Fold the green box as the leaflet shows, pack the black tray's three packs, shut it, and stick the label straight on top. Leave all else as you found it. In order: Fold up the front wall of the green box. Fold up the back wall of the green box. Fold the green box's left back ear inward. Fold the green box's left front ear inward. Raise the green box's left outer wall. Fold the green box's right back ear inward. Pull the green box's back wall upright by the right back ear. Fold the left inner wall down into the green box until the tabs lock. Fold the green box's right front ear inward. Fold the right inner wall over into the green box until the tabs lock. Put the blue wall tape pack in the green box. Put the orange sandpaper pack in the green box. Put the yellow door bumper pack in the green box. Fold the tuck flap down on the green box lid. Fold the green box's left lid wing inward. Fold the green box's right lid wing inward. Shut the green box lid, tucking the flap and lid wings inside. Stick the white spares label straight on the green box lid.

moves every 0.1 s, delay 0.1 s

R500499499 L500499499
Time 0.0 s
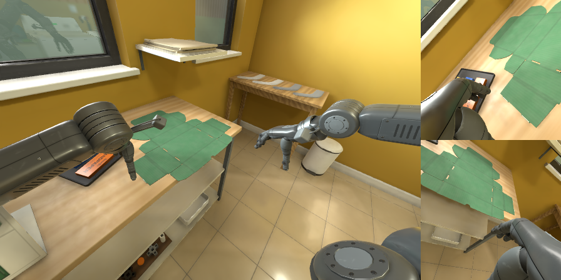C540 R559590341500600500446500584096t515488623i521606624m504606625r487607622l472604602e618517263 L446595330500600500554500416096t515512623i521394624m504394625r487393622l472396602e403565256 E467531

E510501
E535504
E568509
R499498499 E597512
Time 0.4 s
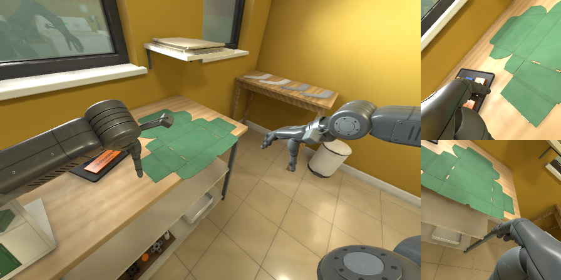C541 R567590337500600500452500588096t515488623i521606624m504606625r487607622l472604602e620517255 L454595333500600500548500412096t515512623i521394624m504394625r487393622l472396602e405564262 E471531

E609514
E599512
R499499499 E571509
hold
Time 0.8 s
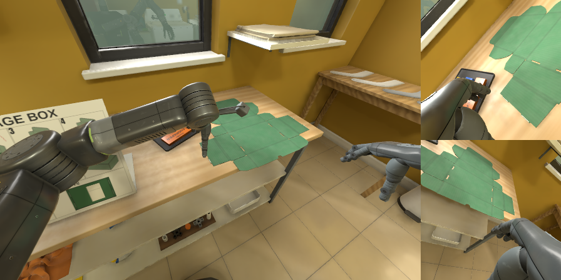C545 R608588297500600500495500600096t515488623i521606624m504606625r487607622l472604602e621515200 L505593343500600500505500400096t515512623i521394624m504394625r487393622l472396602e431562300 E497535

hold
hold
hold
hold
hold
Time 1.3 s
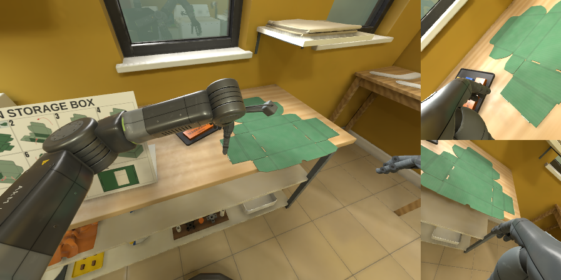C545 R612588291500600500501500600096t515488623i521606624m504606625r487607622l472604602e619515193 L512593343500600500499500400096t515512623i521394624m504394625r487393622l472396602e435562304 E500535

hold
B500498501
B500493502
B499486505
B499479507
B499473510
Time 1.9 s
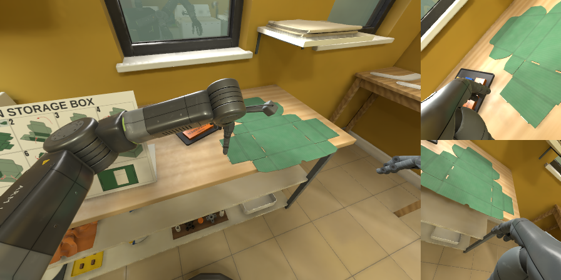C545 R613588291500600500501500600096t515488623i521606624m504606625r487607622l472604602e621515193 L512593343500600500499500400096t515512623i521394624m504394625r487393622l472396602e437562303 E500535

B499466512
B499461514
B499455516
B499451518
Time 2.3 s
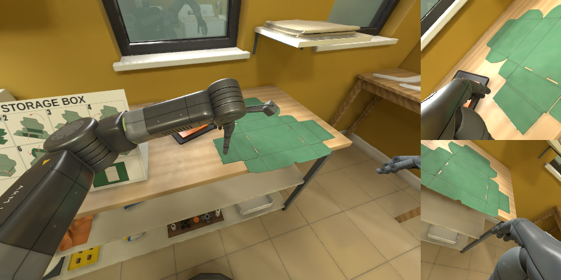C545 R613588291500600500501500600096t515488623i521606624m504606625r487607622l472604602e622515194 L512593343500600500499500400096t515512623i521394624m504394625r487393622l472396602e438562303 E500535

B498446519
B498442520
B498439521
B499436523
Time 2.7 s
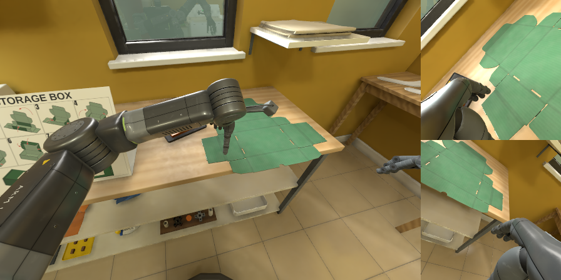C545 R613588291500600500501500600096t515488623i521606624m504606625r487607622l472604602e623515194 L512593343500600500499500400096t515512623i521394624m504394625r487393622l472396602e438562303 E500535

B499435524
B499434523
B498434523
B498434523
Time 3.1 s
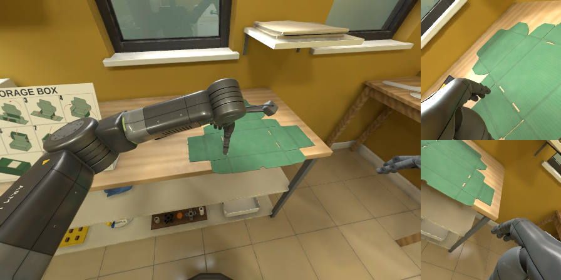C545 R613588291500600500501500600096t515488623i521606624m504606625r487607622l472604602e619515193 L512593343500600500499500400096t515512623i521394624m504394625r487393622l472396602e435562304 E500535

B498435523
B499437523
B499440522
B499442521
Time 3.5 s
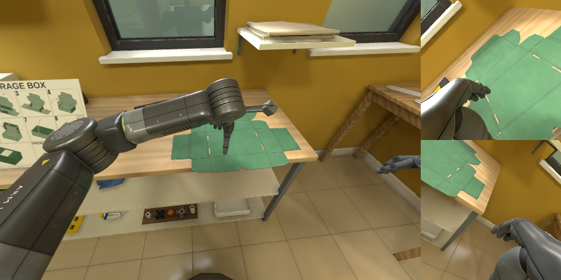C545 R612588291500600500501500600096t515488623i521606624m504606625r487607622l472604602e622515194 L512593343500600500499500400096t515512623i521394624m504394625r487393622l472396602e437562304 E500535

B498447519
B498451517
B499456516
B499462514
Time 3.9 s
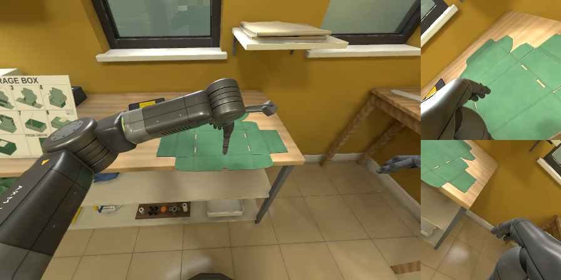C545 R612588291500600500501500600096t515488623i521606624m504606625r487607622l472604602e618515193 L512593343500600500499500400096t515512623i521394624m504394625r487393622l472396602e434562304 E500535

B499467512
B499473509
B499480507
B499487505
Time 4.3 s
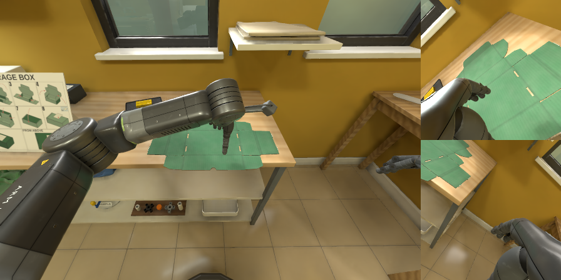C545 R612588291500600500501500600096t515488623i521606624m504606625r487607622l472604602e618514193 L511593343500600500499500400096t515512623i521394624m504394625r487393622l472396602e434562304 E500535

B500493503
hold
hold
hold
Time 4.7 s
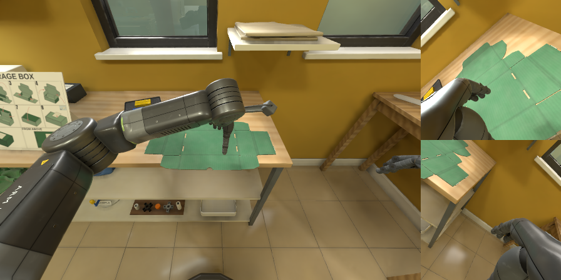C545 R612588291500600500501500600096t515488623i521606624m504606625r487607622l472604602e618514193 L511593343500600500499500400096t515512623i521394624m504394625r487393622l472396602e434562304 E500535

hold
hold
Lt509495502i500496498m500499500
Lt540471500i502488494m500489498r500496499l500499500
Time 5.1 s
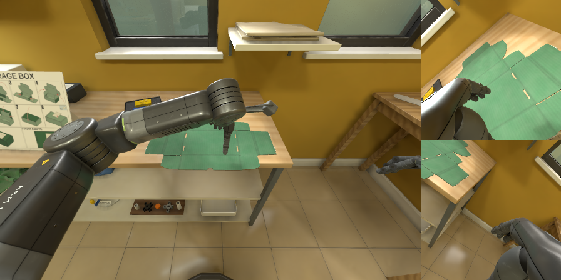C545 R612588291500600500501500600096t515488623i521606624m504606625r487607622l472604602e619515193 L512593343500600500499500400096t515512623i521394624m504394625r487393622l472396602e435562304 E500535

Lt559440485i504472483m500473493r498485494l497496497
Lt549415465i505464474m500465486r497476489l493489491
Lt507411452i504470476m500470483r496473484l490483485
Lt483438463i502486486r497482487l491486487
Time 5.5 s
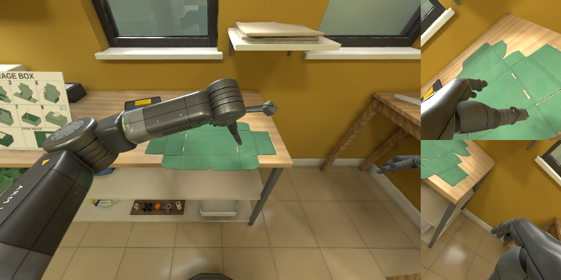C545 R612588291500600500501500600096t515488623i521606624m504606625r487607622l472604602e619515193 L512593343500600500499500400065t580444602i525365607m504363616r485374614l468391599e435562304 E500535

Lt478468481m500490491r498489491
Lt490490494i501499499r499493492l497496495
Lt494496498m501496496r499494493l498496496
Lt496499500m501497497
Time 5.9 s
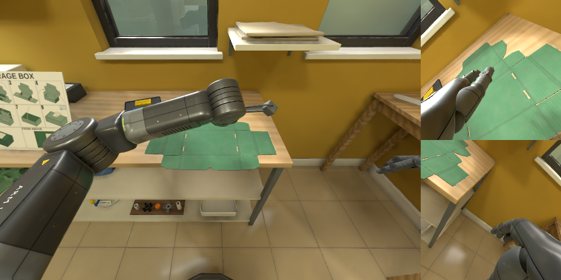C545 R612588291500600500501500600096t515488623i521606624m504606625r487607622l472604602e619515193 L512593343500600500499500400030t559398575i526357598m504350605r483359602l462382591e435562304 E500535

R500499501 Lt497499499i500499499l499496494
R501500504500498500500 Li500499498
R502501507501497500500e510514504
R503502510501496501500e514520505
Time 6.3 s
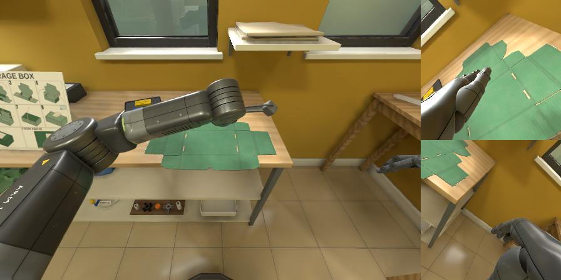C545 R613588292500600500500500600096t515488623i521606624m504606625r487607622l472604602e620515194 L512593343500600500499500400031t555396574i527356596m505347602r482355597l461379588e435562304 E500535

R504502513501496501500e516523508 Li500499498
R504503516501495501500e517526512 Li500499498
R503504520502494501500e519531515 Li500498497
R502506523502492501500e519534519 Li500498497
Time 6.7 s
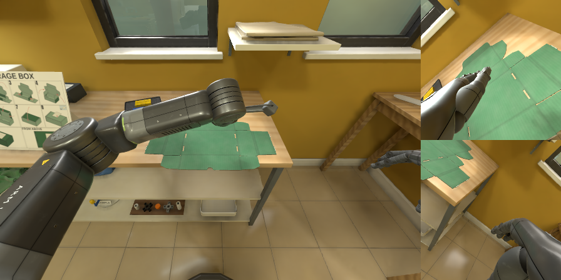C545 R615590298498600501493499600096t515488623i521606624m504606625r487607622l472604602e627527198 L512593343500600500499500400029t555396574i527359600m505347602r482355597l461379588e435562304 E500535

R501507526502491501500e519537523 Lt500499500
R498509528501490502500e517539529
R495509532501489502500e515540534
R491509534501488501500e512542538
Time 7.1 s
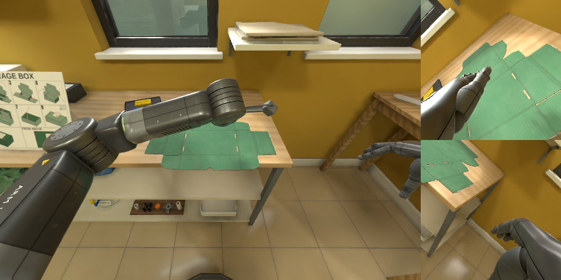C546 R615593309495600502480497598096t515488623i521606624m504606625r487607622l472604602e635543209 L512593343500600500499500400028t556396574i526359600m505347602r482355597l461379588e435562304 E500535

R487508536502487501500e508540543 Lt501501500
R481508538501485501500
R476507538501484501500 Lt500500501
R471506539501483501500e494533552
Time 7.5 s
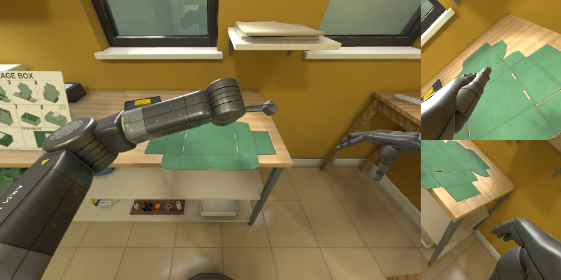C546 R609597324493600502462495592096t515488623i521606624m504606625r487607622l472604602e636559228 L512593343500600500499500400029t556396574i526359600m505347602r482355597l461379588e435562304 E500535

R467503538501483500500e489526553
R461500538501482499500
R458499535501481499500
R455497532501481499500
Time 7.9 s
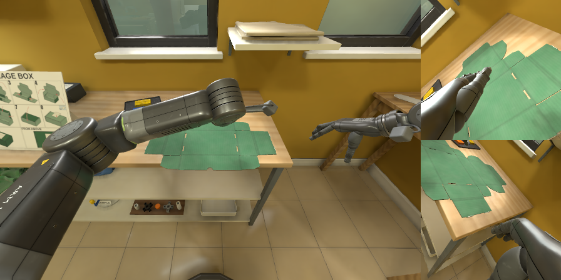C546 R598599338492600501443494582096t515488623i521606624m504606625r487607622l472604602e633567244 L512593343500600500499500400029t555396575i526359600m505347602r482355597l461379588e435562303 E500535

R454494529501481498500
R453492525501482498500
R454490521501482498500
R456490517501484497500
